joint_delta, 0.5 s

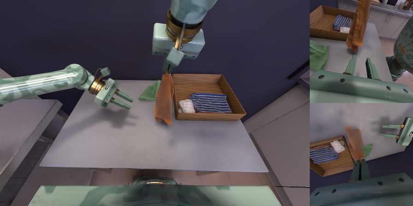R joints 135 24 -101 112 -101 88 -120, 444 -40 1144, 31 11 -94, -1 99 11, 3. L joints 91 56 -97 107 152 -58 -59, 431 114 978, -15 -81 -56, -98 18 1, 28. Torso joints 309. Base. Head 0 52. Camera 152 0 1338, 62 0 -79, 0 -100 0

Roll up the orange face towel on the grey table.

R507496505501511498422498 L504482504470521447490500 B500500500 E501500
